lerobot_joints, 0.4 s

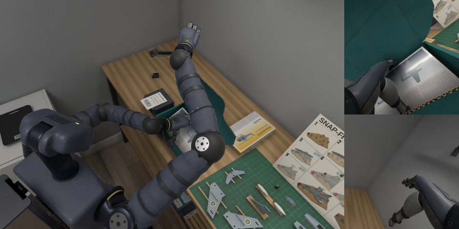R joints 128 22 -102 76 -112 36 -126, 696 2 1232, 62 28 -73, 67 30 68, 96, tips 15 -12 123, 21 106 124, 4 106 125, -13 107 122, -28 104 102. L joints 69 7 -71 105 21 -86 62, 541 -118 882, 31 -11 -94, -88 34 -33, 96, tips 15 27 115, 21 -118 115, 4 -118 118, -12 -118 115, -28 -112 97. Torso joints 543. Base. Camera -50 -488 1837, 51 39 -76, 60 -80 -1
{"right_j1.pos": 127.7, "right_j2.pos": 22.1, "right_j3.pos": -101.7, "right_j4.pos": 76.2, "right_j5.pos": -111.6, "right_j6.pos": 36.4, "right_j7.pos": -125.6, "right_grip.pos": 100, "right_thumb_x.pos": 14.9, "right_thumb_y.pos": -12.0, "right_thumb_z.pos": 123.1, "right_index_x.pos": 21.1, "right_index_y.pos": 105.7, "right_index_z.pos": 124.2, "right_middle_x.pos": 4.0, "right_middle_y.pos": 106.3, "right_middle_z.pos": 125.3, "right_ring_x.pos": -12.5, "right_ring_y.pos": 106.7, "right_ring_z.pos": 121.6, "right_little_x.pos": -28.1, "right_little_y.pos": 104.4, "right_little_z.pos": 102.2, "left_j1.pos": 68.9, "left_j2.pos": 6.9, "left_j3.pos": -70.8, "left_j4.pos": 104.5, "left_j5.pos": 21.1, "left_j6.pos": -86.0, "left_j7.pos": 62.1, "left_grip.pos": 100, "left_thumb_x.pos": 15.5, "left_thumb_y.pos": 26.5, "left_thumb_z.pos": 115.5, "left_index_x.pos": 21.0, "left_index_y.pos": -118.3, "left_index_z.pos": 115.5, "left_middle_x.pos": 3.9, "left_middle_y.pos": -118.2, "left_middle_z.pos": 117.7, "left_ring_x.pos": -12.2, "left_ring_y.pos": -118.2, "left_ring_z.pos": 115.0, "left_little_x.pos": -27.9, "left_little_y.pos": -112.0, "left_little_z.pos": 96.8, "t1.pos": 542.7, "forward.pos": 0.0, "left.pos": 0.0, "turn_left.pos": 0.0}

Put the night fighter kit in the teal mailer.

{"right_j1.pos": 127.8, "right_j2.pos": 22.1, "right_j3.pos": -101.7, "right_j4.pos": 76.2, "right_j5.pos": -111.6, "right_j6.pos": 36.4, "right_j7.pos": -125.6, "right_grip.pos": 100, "right_thumb_x.pos": 14.9, "right_thumb_y.pos": -12.0, "right_thumb_z.pos": 123.1, "right_index_x.pos": 21.1, "right_index_y.pos": 105.6, "right_index_z.pos": 124.3, "right_middle_x.pos": 3.9, "right_middle_y.pos": 106.3, "right_middle_z.pos": 125.3, "right_ring_x.pos": -12.6, "right_ring_y.pos": 106.7, "right_ring_z.pos": 121.6, "right_little_x.pos": -28.1, "right_little_y.pos": 104.3, "right_little_z.pos": 102.2, "left_j1.pos": 68.5, "left_j2.pos": 5.7, "left_j3.pos": -70.0, "left_j4.pos": 101.0, "left_j5.pos": 25.5, "left_j6.pos": -86.7, "left_j7.pos": 59.9, "left_grip.pos": 100, "left_thumb_x.pos": 13.2, "left_thumb_y.pos": 14.3, "left_thumb_z.pos": 120.4, "left_index_x.pos": 20.5, "left_index_y.pos": -107.5, "left_index_z.pos": 119.6, "left_middle_x.pos": 3.8, "left_middle_y.pos": -109.5, "left_middle_z.pos": 120.2, "left_ring_x.pos": -11.5, "left_ring_y.pos": -113.1, "left_ring_z.pos": 117.0, "left_little_x.pos": -28.8, "left_little_y.pos": -113.2, "left_little_z.pos": 95.7, "t1.pos": 542.8, "forward.pos": 0.0, "left.pos": 0.0, "turn_left.pos": 0.0}
